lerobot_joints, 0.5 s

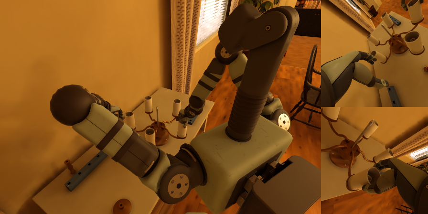R joints 142 -8 34 131 41 16 46, 434 -99 995, 2 1 -100, 96 -26 2, 46, tips 12 8 105, 20 67 105, 5 66 106, -9 36 47. L joints 150 33 7 104 0 -26 -62, 522 242 1089, -1 0 -100, -71 71 1, 63, tips 13 -1 105, 20 -77 105, 5 -77 105, -8 -34 55. Torso joints 793. Base. Camera -136 347 1642, 71 -38 -60, -49 -87 -2
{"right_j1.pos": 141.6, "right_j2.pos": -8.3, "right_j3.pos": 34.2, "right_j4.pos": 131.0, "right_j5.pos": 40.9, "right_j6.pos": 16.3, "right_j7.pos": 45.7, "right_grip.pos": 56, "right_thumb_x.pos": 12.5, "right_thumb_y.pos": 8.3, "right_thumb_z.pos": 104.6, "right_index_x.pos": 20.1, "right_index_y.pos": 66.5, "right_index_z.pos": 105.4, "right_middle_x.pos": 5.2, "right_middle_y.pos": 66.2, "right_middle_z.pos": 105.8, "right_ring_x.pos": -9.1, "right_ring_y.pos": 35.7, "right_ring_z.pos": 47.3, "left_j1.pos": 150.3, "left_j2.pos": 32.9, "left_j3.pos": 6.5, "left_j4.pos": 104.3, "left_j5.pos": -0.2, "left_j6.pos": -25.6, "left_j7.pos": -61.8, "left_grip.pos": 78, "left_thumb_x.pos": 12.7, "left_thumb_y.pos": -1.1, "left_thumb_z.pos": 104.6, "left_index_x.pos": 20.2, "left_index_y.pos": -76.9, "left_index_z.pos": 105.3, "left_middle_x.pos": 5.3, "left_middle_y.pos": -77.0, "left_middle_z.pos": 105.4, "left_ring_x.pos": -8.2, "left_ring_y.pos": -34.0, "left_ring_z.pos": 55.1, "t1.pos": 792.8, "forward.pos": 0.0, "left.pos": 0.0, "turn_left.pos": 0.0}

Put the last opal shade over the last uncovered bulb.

{"right_j1.pos": 143.5, "right_j2.pos": -7.5, "right_j3.pos": 34.9, "right_j4.pos": 131.4, "right_j5.pos": 40.8, "right_j6.pos": 14.7, "right_j7.pos": 45.0, "right_grip.pos": 61, "right_thumb_x.pos": 12.4, "right_thumb_y.pos": 6.1, "right_thumb_z.pos": 104.6, "right_index_x.pos": 20.2, "right_index_y.pos": 68.7, "right_index_z.pos": 105.4, "right_middle_x.pos": 5.2, "right_middle_y.pos": 68.4, "right_middle_z.pos": 106.0, "right_ring_x.pos": -9.1, "right_ring_y.pos": 35.7, "right_ring_z.pos": 47.3, "left_j1.pos": 146.4, "left_j2.pos": 39.8, "left_j3.pos": -0.9, "left_j4.pos": 105.0, "left_j5.pos": -6.8, "left_j6.pos": -36.9, "left_j7.pos": -77.1, "left_grip.pos": 49, "left_thumb_x.pos": 12.8, "left_thumb_y.pos": -14.0, "left_thumb_z.pos": 104.6, "left_index_x.pos": 20.2, "left_index_y.pos": -65.4, "left_index_z.pos": 105.3, "left_middle_x.pos": 5.3, "left_middle_y.pos": -65.9, "left_middle_z.pos": 105.4, "left_ring_x.pos": -8.5, "left_ring_y.pos": -33.7, "left_ring_z.pos": 54.5, "t1.pos": 792.9, "forward.pos": 0.0, "left.pos": 0.0, "turn_left.pos": 0.0}
